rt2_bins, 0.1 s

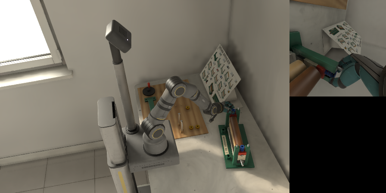R 561 160 912, 82 -17 -55, 18 98 -4, 27, tips 13 20 104, 17 60 106, 3 59 105. Base. Camera 13 -1085 2283, 2 74 -67, 98 -13 -12

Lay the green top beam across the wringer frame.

0 122 129 136 128 128 128 80 128 125 128 128 131 128 128 131 128 128 128 128
